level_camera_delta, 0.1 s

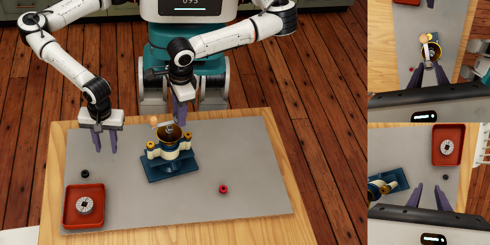R -213 1111 861, 0 100 0, -100 0 7, 40. L 17 992 892, 1 100 0, -33 0 94, 34. Base. Camera 1254, 2 75 66, 100 -3 0

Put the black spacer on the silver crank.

R462540492500510500500 L475504504500500501490 B500500500
